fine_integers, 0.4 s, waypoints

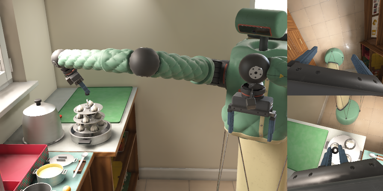R 465 -747 246, -41 29 -86, 58 82 0, 21. L 686 132 323, 0 0 -100, 0 -100 0, 110. Base. Camera 1647 388 830, -77 -52 -36, -54 84 -5
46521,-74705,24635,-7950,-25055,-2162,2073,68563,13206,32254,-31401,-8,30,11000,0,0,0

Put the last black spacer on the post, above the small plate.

48778,-72816,24293,-7959,-25048,-2182,127,68554,13282,32246,-31407,-9,31,11000,-1,0,0
